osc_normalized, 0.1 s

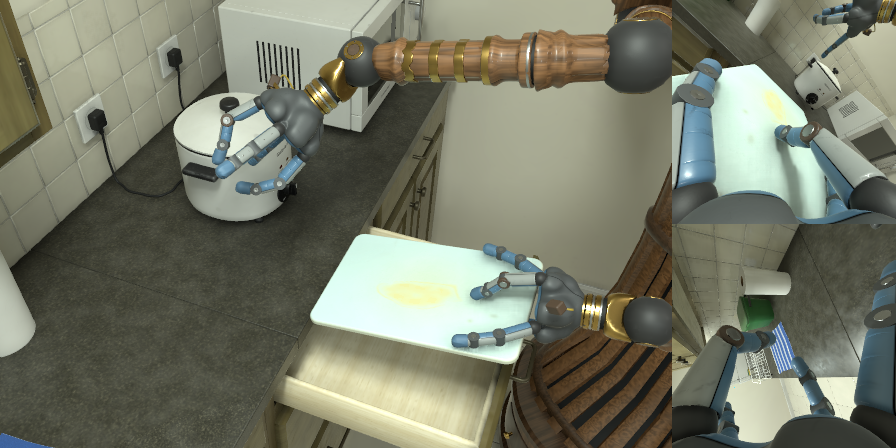R 957 -214 1211, 84 1 -54, -42 64 -64, 39, tips 0 -30 179, 145 0 159, 0 29 179, -146 0 158. L 604 39 1013, 71 -69 -15, 11 -10 99, 4, tips 0 -5 172, 116 0 177, 0 -29 176, -116 0 176. Camera 1132 694 1896, -28 -69 -67, -93 38 -1

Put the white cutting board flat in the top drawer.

[0.000, 0.000, 0.000, 0.000, 0.000, 0.000, 0.60, 0.000, 0.000, 0.000, 0.000, 0.000, 0.000, 0.000, 0.000, 0.000, 0.000, 0.000, 0.000, -0.052, -0.027, -0.009, 0.041, 0.047, 0.003, 1.00, 0.000, 0.000, 0.000, 0.000, 0.000, 0.000, 0.000, 0.007, -0.006, 0.000, 0.000, 0.000]
